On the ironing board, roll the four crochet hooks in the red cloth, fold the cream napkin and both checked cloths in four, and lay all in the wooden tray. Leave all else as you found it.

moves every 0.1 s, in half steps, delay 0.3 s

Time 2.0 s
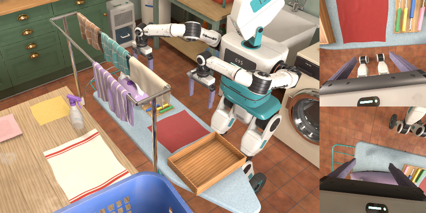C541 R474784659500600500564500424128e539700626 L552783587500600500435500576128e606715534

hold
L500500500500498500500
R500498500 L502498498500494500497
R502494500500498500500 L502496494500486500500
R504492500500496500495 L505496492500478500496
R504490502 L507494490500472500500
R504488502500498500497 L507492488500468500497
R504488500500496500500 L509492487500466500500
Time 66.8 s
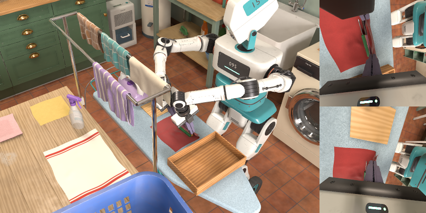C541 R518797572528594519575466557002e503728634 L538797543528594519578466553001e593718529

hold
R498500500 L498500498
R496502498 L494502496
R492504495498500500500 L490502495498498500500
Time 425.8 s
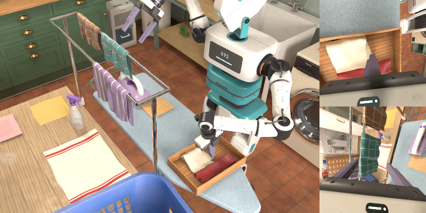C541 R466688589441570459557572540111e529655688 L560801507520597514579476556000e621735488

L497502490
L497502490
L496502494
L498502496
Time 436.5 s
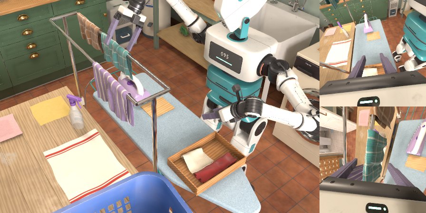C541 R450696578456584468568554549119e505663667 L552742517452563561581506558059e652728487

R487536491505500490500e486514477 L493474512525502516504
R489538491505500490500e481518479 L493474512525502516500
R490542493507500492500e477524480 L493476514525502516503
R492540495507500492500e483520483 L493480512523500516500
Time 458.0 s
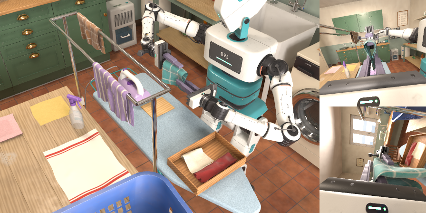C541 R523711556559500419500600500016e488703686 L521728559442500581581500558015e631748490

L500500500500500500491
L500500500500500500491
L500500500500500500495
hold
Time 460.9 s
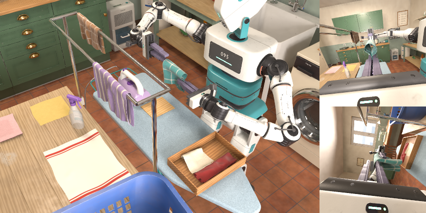C541 R506711579558500419500600500023e497709703 L521728559442500581581500558003e631748490

hold
hold
hold
hold
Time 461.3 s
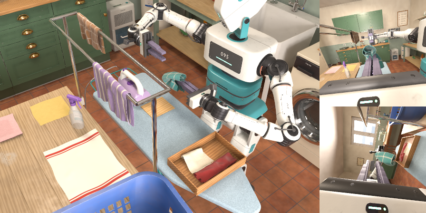C541 R504711583558500419500600500026e499711705 L521728559442500581581500558003e631748490

hold
hold
hold
hold
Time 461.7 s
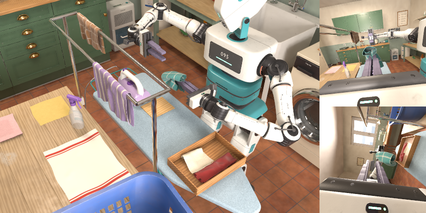C541 R503711583558500419500600500026e499711705 L521728559442500581581500558003e631748490

hold
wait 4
L502502500498500498500
L502504498494500496500
L504508498489500491500
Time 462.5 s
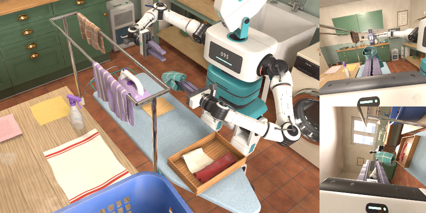C541 R504711583558500419500600500026e499711705 L521728559442500581581500558003e631748490

L506512496485502487500
L510514497481502483500
L510518497479500482500
L512520497477500482500
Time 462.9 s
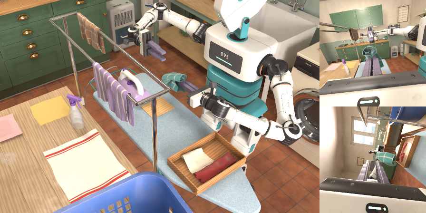C541 R504711583558500419500600500026e499711705 L522729558442508581581500558003e631745489

L512522497477502480500
L512522499477502480500
L512522499477500480500
L512522499477500480500
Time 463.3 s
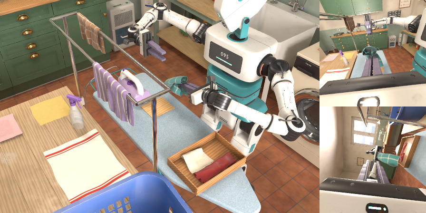C541 R504711583558500419500600500026e499711705 L524733558445529579582498558003e631735486

L514522501477502480500
L512524501477502480500
L512524501477502480500
L514524503479502480500
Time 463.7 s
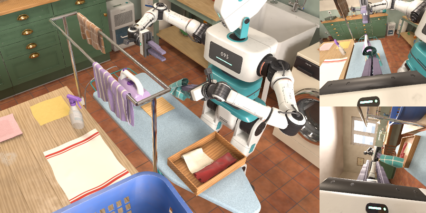C541 R504711583558500419500600500026e499711705 L527738557452550572581495558003e628726485

L516526503479504480500
L516528503477504480500
L518528505477502478500
L518528505479502478500
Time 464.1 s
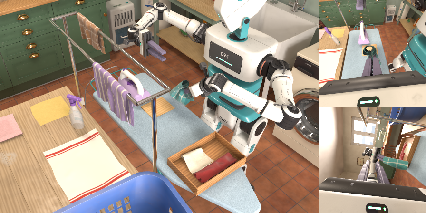C541 R504711583558500419500600500026e499711705 L530743558462568563582493557003e622719486

L518530505479504480500
L518532503479504480500
L518530503479502480500
L518530505479502478500
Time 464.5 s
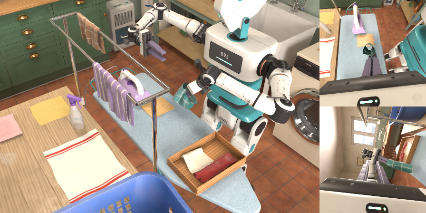C541 R504711583558500419500600500026e499711705 L534750559475582551581489557003e615712488

L518532505479504478500
L518534503479506478500
L518534503481506479500
L518536505484504477500
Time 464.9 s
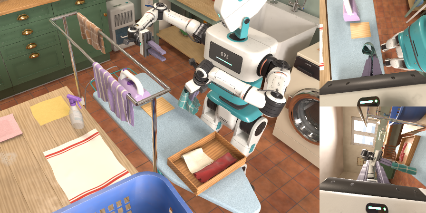C541 R504711583558500419500600500026e499711705 L538757560490592538581485557003e606707491

L516536505484504477500
L514534503485506481500
L512530503487506483500
L510522503491502487500
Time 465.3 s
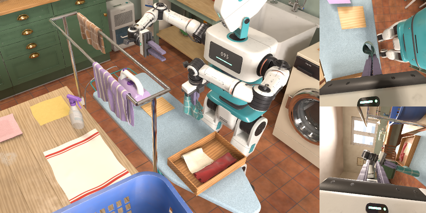C541 R504711583558500419500600500026e499711705 L542765561508597525580479557003e596704497

L506514502494502494500
hold
L500502500500500498500
hold
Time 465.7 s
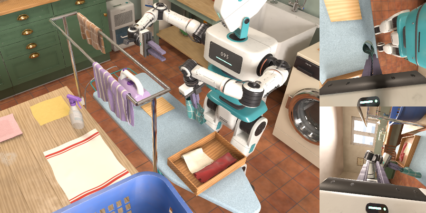C541 R503711583558500419500600500026e499711705 L544771561520597516579475556003e588704502

hold
hold
hold
hold
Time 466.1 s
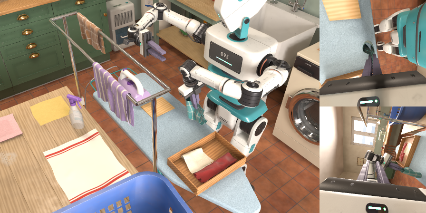C541 R504711583558500419500600500026e499711705 L544771561521597515579474556003e587704503

L500504500
L502512498502500496500
L502522494507500492500
L501532492509500489500
L499538490509500487500
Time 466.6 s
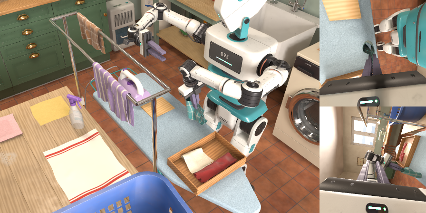C541 R504711583558500419500600500026e499711705 L544772561521597515579474556003e587705503

L497542488509500487500
L495542488509500487500
L493538487511500485500
L489534487511500487500
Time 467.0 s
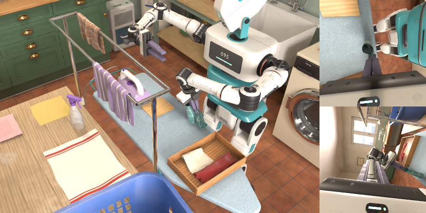C541 R504711583558500419500600500026e499711705 L544778560529593521576464554003e586711503

L485534487509500487500
L481532485509500487500
L479532482509500487500
L475530480509500489500
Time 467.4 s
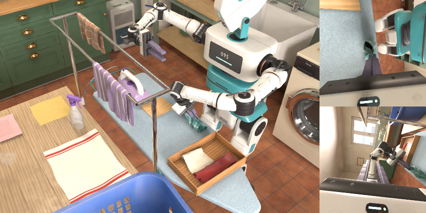C541 R504711583558500419500600500026e499711705 L542787557539588528572452551003e583719505

L473526478507500488500
L473522478507500488500
L477518480507500490500
L483512485502500494500
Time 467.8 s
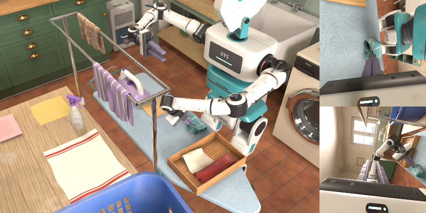C541 R504711583558500419500600500026e499711705 L538794553548580535566441546003e577726511

L489508491500500496500
hold
L498502498500500500500
L500500498
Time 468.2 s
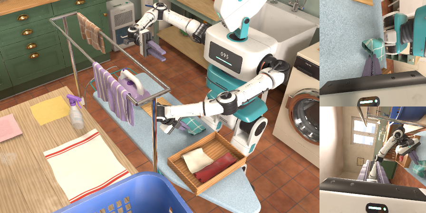C541 R503711583558500419500600500026e499711705 L533798549554575539561433543003e570731521

hold
hold
L496494498498500502500
L493486491496500506500
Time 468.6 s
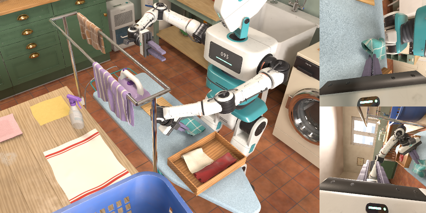C541 R504711583558500419500600500026e499711705 L532798548554574539560433543003e569732523

L491474487493500510500
L493462485491500511500
L499450490491500515500
L508442497491500515500
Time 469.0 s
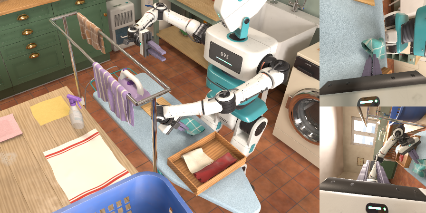C541 R503711583558500419500600500026e499711705 L532797547553576538562435544003e569730522

L516438499489500515500
L520440501489500515500
L522444498491500515500
L527446492491500513500
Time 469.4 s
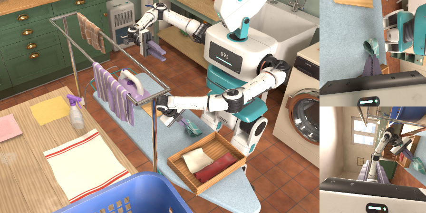C541 R504711583558500419500600500026e498711705 L531786545544584531569446549003e575720512

L533448482491500513500
L540450475491500513500e559448466
L544462469491500511500e562446470
L545474465491500511500e564460472
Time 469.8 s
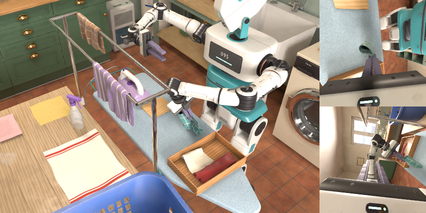C541 R504711583558500419500600500026e498711705 L536773544533591524575459553003e585710504

L543486463493500508500
L543496461496500504500
L545502459498500502500
L547502459
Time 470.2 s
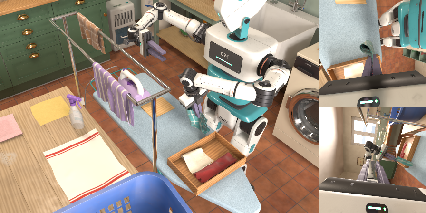C541 R504711583558500419500600500026e499711705 L546765538523596517578472556003e599699496

L547502455498500502500
L545502453
L543504457498500502500
L537504461
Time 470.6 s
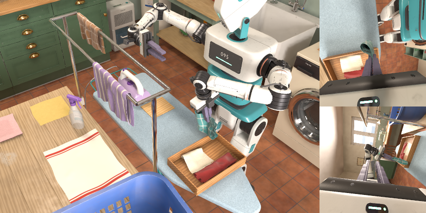C541 R504711583558500419500600500026e499711705 L556764529520597515579475556003e612699491

L526504470
L515502481498500500500
L507502492
L502500498
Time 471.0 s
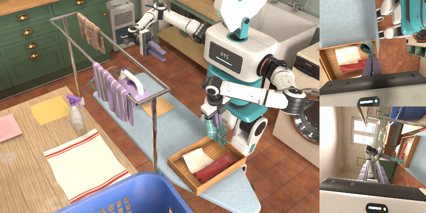C541 R504711583558500419500600500026e499711705 L565765519518597514579477557003e625701488

hold
hold
hold
hold
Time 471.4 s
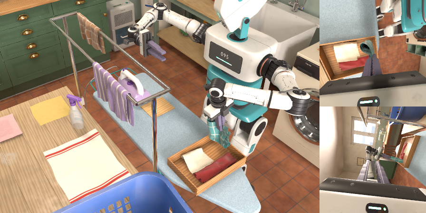C541 R504711583558500419500600500026e499711705 L568766517519597513579477557003e627702487

hold
hold
hold
hold
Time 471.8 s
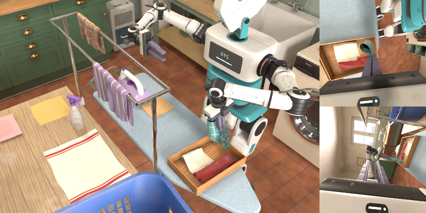C541 R504711583558500419500600500026e499711705 L568766517519597513579477557003e627702487

L500504500
L500510502
L498520502502502498500
L498528502504502496500
L498532500504500494500
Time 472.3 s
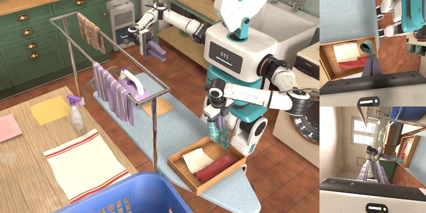C541 R504711583558500419500600500026e499711705 L568766517518597513579477557003e627702487

L498534500507500490500
L498532500509500487500
L498528498511500485500
L494526496511500485500
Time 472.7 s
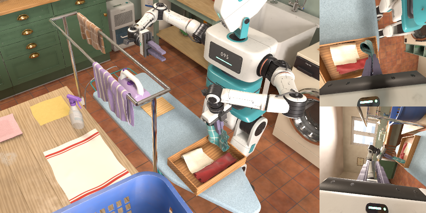C541 R504711583558500419500600500026e499711705 L567772517522596516578472556003e625704487

L490526493511500485500
L489526491509500487500
L485528489509500487500
L481528487509500487500
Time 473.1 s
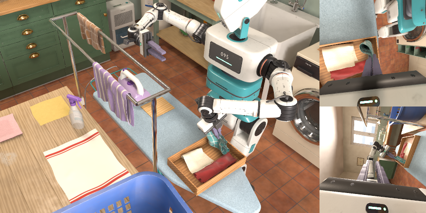C541 R504711583558500419500600500026e499711705 L566779517534591525574458552003e618709487

L479528484509500489500
L479528482507500490500
L479528482505500490500
L479528484505500492500
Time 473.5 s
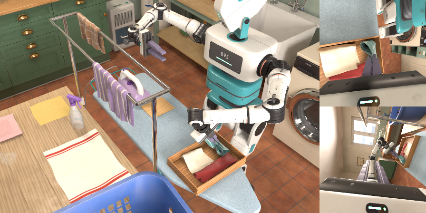C541 R504711583558500419500600500026e499711705 L562785514543585531569447549003e608714489

L479526486505502492500
L481524487502502494500
L483520487502500494500
L489514491
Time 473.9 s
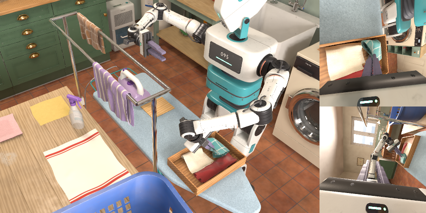C541 R503711583558500419500600500026e499711705 L558791510549580536565439546003e599720494

L494510496502500498500
L496504498
hold
L500500500
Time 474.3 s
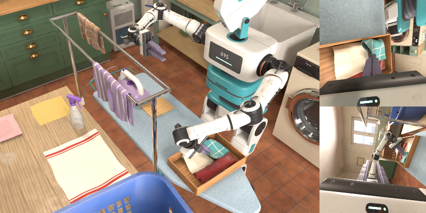C541 R503711583558500419500600500026e499711705 L555795508552577537563436544003e591724499

hold
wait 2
L500500500498500502510
L500500498498500502506
L500498498498500504513
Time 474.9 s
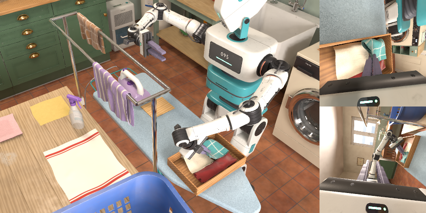C541 R504711583558500419500600500026e499711705 L554795508552577537563436544003e590725499

L498498498496500504500
L498498498496500506513
L496498498495500508500
L494498496493500510506
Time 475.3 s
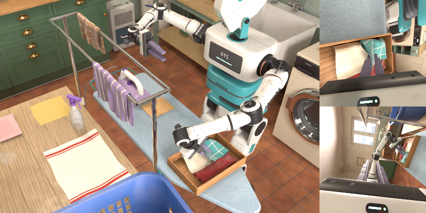C541 R504711583558500419500600500026e499711705 L554795508551578536564438545009e591724498

L487500489491500511500
L477500482489500515500
L471500480489500517500
L467498478489500517500
